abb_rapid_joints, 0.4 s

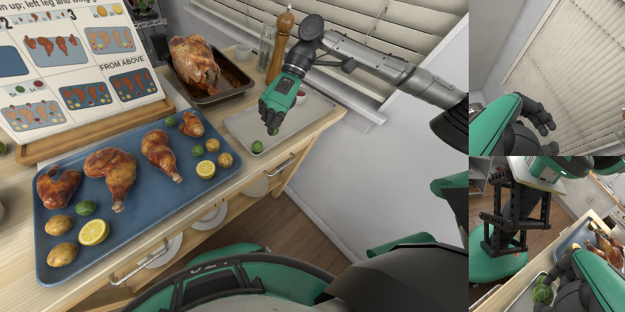R joints 77 60 -69 98 118 -97 -90, 410 -221 77, 0 0 -100, -64 77 0, 14, tips 15 26 124, 15 66 125, 7 43 67, -9 40 60, -21 40 54. L joints 127 78 -105 120 -38 4 143, 521 141 382, 60 -62 -51, -37 34 -86, 14, tips 15 -32 124, 24 -62 125, 6 -61 125, -10 -40 66, -21 -39 60. Torso joints 268. Base. Head -14 49. Camera 116 -19 411, 55 -16 -82, -25 -97 2
T_ROB_R: MoveAbsJ [77.0,59.6,-68.9,97.5,118.3,-96.9,-89.5], vmax, fine, tool0;
T_ROB_R: g_MoveTo 14.1;
T_ROB_R: Set_thumb [14.7,25.7,124.0];
T_ROB_R: Set_index [15.0,66.4,125.0];
T_ROB_R: Set_middle [6.6,43.2,67.1];
T_ROB_R: Set_ring [-9.4,39.6,59.9];
T_ROB_R: Set_little [-21.0,39.5,54.2];
T_ROB_L: MoveAbsJ [126.6,78.3,-105.0,120.0,-38.4,4.4,143.0], vmax, fine, tool0;
T_ROB_L: g_MoveTo 14.1;
T_ROB_L: Set_thumb [15.2,-32.4,124.2];
T_ROB_L: Set_index [24.0,-61.6,125.2];
T_ROB_L: Set_middle [6.2,-61.4,125.4];
T_ROB_L: Set_ring [-9.9,-40.1,65.8];
T_ROB_L: Set_little [-21.5,-39.0,59.5];
Set_torso [268.0];
Set_base [0.0,0.0,0.0];
Set_head [-14.3,49.5];

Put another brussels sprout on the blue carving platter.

T_ROB_R: MoveAbsJ [77.2,59.7,-68.6,97.6,118.6,-97.1,-88.9], vmax, fine, tool0;
T_ROB_R: g_MoveTo 0.2;
T_ROB_R: Set_thumb [16.8,41.8,119.4];
T_ROB_R: Set_index [17.4,50.4,120.2];
T_ROB_R: Set_middle [6.6,44.2,63.5];
T_ROB_R: Set_ring [-10.4,40.7,57.4];
T_ROB_R: Set_little [-21.2,41.3,51.0];
T_ROB_L: Set_thumb [14.9,-31.7,123.9];
T_ROB_L: Set_index [23.6,-61.4,125.5];
T_ROB_L: Set_middle [6.2,-61.8,125.4];
T_ROB_L: Set_ring [-9.9,-40.1,66.3];
T_ROB_L: Set_little [-21.0,-38.9,60.0];
